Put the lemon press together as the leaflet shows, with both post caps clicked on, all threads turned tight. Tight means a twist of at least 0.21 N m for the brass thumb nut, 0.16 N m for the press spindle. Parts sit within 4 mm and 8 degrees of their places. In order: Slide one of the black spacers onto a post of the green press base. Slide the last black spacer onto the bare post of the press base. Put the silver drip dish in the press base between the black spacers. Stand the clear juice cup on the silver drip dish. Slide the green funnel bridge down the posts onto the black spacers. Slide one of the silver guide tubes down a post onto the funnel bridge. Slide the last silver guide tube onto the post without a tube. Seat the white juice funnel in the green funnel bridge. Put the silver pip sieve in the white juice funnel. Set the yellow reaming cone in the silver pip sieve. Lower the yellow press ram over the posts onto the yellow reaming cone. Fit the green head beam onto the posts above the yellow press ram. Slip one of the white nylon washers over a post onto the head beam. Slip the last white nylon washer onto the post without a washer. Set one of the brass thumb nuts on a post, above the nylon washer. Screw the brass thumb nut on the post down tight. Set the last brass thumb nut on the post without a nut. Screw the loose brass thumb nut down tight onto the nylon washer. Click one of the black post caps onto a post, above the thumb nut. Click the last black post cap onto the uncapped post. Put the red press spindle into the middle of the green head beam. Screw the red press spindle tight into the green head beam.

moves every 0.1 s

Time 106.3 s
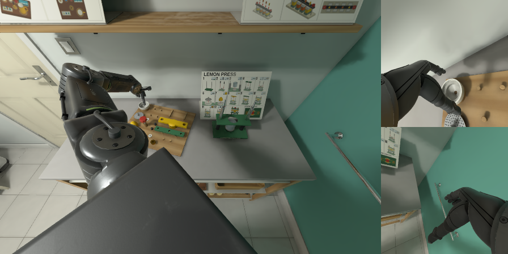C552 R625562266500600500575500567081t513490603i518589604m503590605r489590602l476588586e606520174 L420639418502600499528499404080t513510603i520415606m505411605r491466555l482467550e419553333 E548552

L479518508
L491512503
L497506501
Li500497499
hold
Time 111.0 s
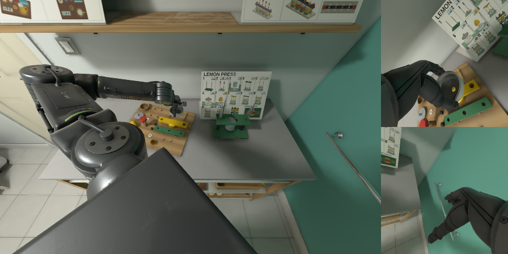C552 R625562266500600500575500567081t513490603i518589604m503590605r489590602l476588586e606519174 L483616368500600501483500402068t513500604i520420606m506420605r492465548l482466544e409549323 E548552

L556497465499505500500
L556497466499504500500
L554498469
Re500499500 L552499472e551506535
Re502503500 L551500475500501499500e558492534
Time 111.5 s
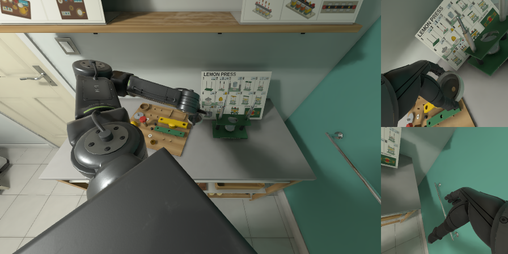C552 R625562266500600500575500567081t513490603i518589604m503590605r489590602l476588586e605519174 L508616355500600499479499402068t513500604i520420606m506420605r492465548l482466544e426553338 E548552

Re502504501 L548499478e564477531
L546498482e570468525
L550499484500499501500e575469520
L556501485e581475513
L561503489500499500500e583479505
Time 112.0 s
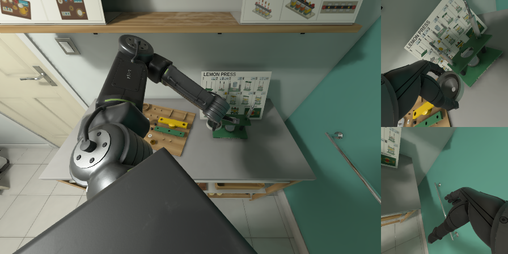C552 R624562266500600500575500567081t513490603i518589604m503590605r489590602l476588586e606520174 L528616348499600500479500402068t513500604i520420606m506420605r492465548l482466544e458542349 E548552

L563504496500499499500e577486498
L561505508500498499500e566495494
L557508519500498499500e553505493
L547510534e537509494
L536511545500499499500e524515496
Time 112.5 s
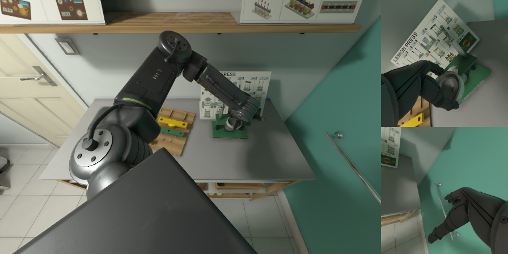C552 R624562266500600500575500567081t513490603i518589604m503590605r489590602l476588586e605520174 L556620355499600500482499402068t513500604i520420606m506420605r492465548l482466544e485540348 E548552

L521511550e511518499
L511511548
L502513536501499499500
L499512522
L497509510501500499500
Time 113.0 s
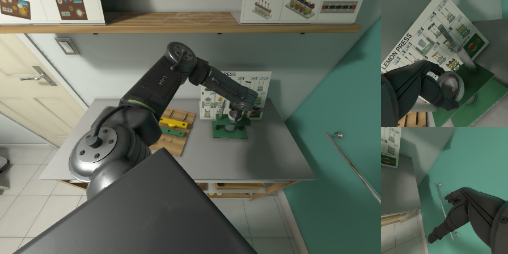C552 R624562266500600500575500567081t513490603i518589604m503590605r489590602l476588586e605520174 L561625371499600500483499401068t513500604i520420606m506420605r492465548l482466544e489546347 E548552

hold
L498501501
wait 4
L498499500
hold
hold
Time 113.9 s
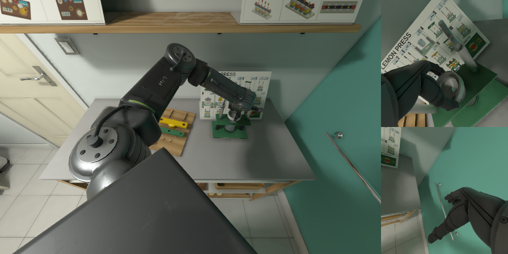C552 R624562266500600500575500567081t513490603i518589604m503590605r489590602l476588586e605520174 L560626372500600500483500401068t513500604i520420606m506420605r492465548l482466544e488547347 E548552

L498500499
hold
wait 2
L499500499
L498501498
L498503498
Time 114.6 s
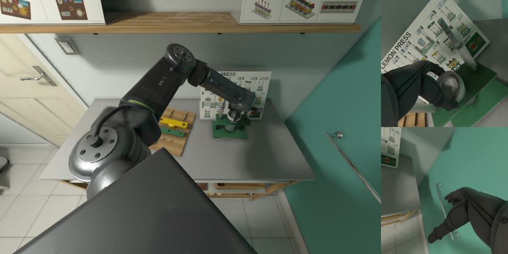C552 R624562266500600500575500567081t513490603i518589604m503590605r489590602l476588586e605520174 L560627371500600500483500401068t513500604i520420606m506420605r492465548l482466544e488547347 E548552

L498504498
L499505499
L500505499
L500505499
L499505499
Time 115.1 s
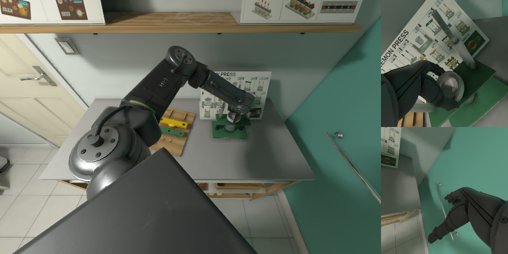C552 R624562266500600500575500567081t513490603i518589604m503590605r489590602l476588586e605520174 L560629371500600500483500401068t513500604i520420606m506420605r492465548l482466544e489549347 E548552

L499506499
L499506500
L499506500
L499505499
L499503499
